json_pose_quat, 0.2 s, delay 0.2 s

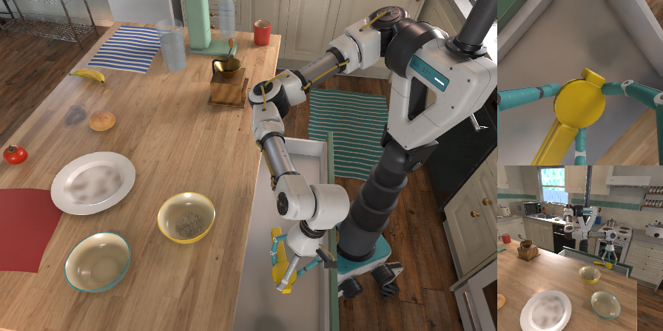R 493 185 130, 25 4 -97, 93 -29 23, 57, tips 0 -34 198, 30 18 199, -31 18 199. Base. Camera 719 463 971, -25 -60 -76, -93 37 1
{"arm": {"position": [0.493, 0.185, 0.130], "rotation": [0.058, 0.793, 0.595, 0.114], "gripper": 0.057, "thumb": [0.000, -0.034, 0.198], "index": [0.030, 0.018, 0.199], "middle": [-0.031, 0.018, 0.199]}, "base": [0.000, 0.000, 0.000]}

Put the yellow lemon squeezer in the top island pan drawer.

{"arm": {"position": [0.493, 0.185, 0.049], "rotation": [0.057, 0.793, 0.596, 0.116], "gripper": 0.042, "thumb": [0.000, -0.007, 0.191], "index": [-0.005, 0.000, 0.187], "middle": [0.006, -0.003, 0.185]}}
